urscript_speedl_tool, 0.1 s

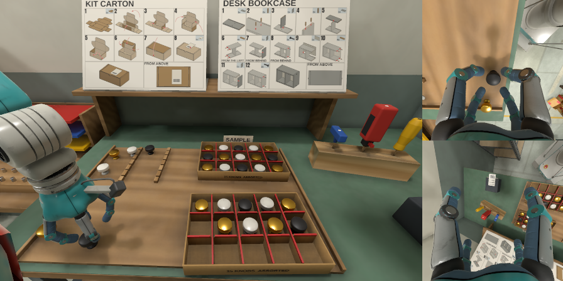R 287 -163 220, 42 91 -1, -72 34 60, 126, tips 0 -73 123, 72 0 123, 0 72 123, -72 0 123. L -243 333 206, 1 100 1, 71 0 -70, 43, tips 0 28 123, 28 0 124, 0 -28 123, -28 0 123. Base. Head 37 32. Camera 406, 0 53 85, 100 0 0

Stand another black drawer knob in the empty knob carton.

speedl(in_tool([0.000, 0.000, 0.000, 0.00, 0.00, 0.00]), a=5) # right
rq_move(0) # right
set_thumb([0.000, 0.000, 0.000]) # right
set_index([0.000, 0.000, 0.000]) # right
set_middle([0.000, 0.000, 0.000]) # right
set_ring([0.000, 0.000, 0.000]) # right
speedl(in_tool([-0.032, -0.028, 0.021, 0.00, 0.00, 0.00]), a=5) # left
rq_move(169) # left
set_thumb([0.000, 0.000, 0.000]) # left
set_index([0.000, 0.000, 0.000]) # left
set_middle([0.000, 0.000, 0.000]) # left
set_ring([0.000, 0.000, 0.000]) # left
set_base([0.000, 0.000, 0.00])
set_head([0.00, 0.00])
